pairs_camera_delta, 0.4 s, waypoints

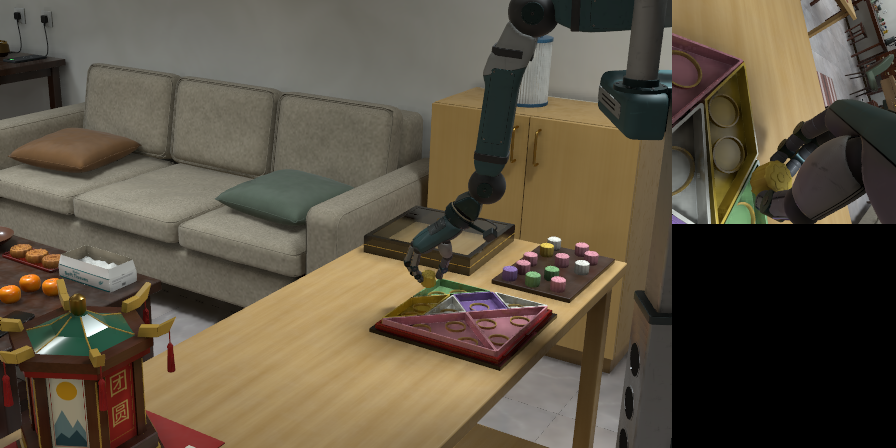R 199 108 1979, 2 81 58, -99 8 -7, 25, tips 16 26 125, 22 66 125, 4 67 126. Base. Camera 834, 1 -94 -33

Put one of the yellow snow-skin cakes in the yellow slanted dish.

position x=-14 y=+28 z=-24 rotation rx=+0.3 ry=-4.2 rz=-1.5 grip=-1 thumb thumb_x=+0 thumb_y=+1 thumb_z=+0 index index_x=+0 index_y=+0 index_z=+0 middle middle_x=+0 middle_y=+0 middle_z=-1 | base forward=+0 left=+0 turn_left=+0.0
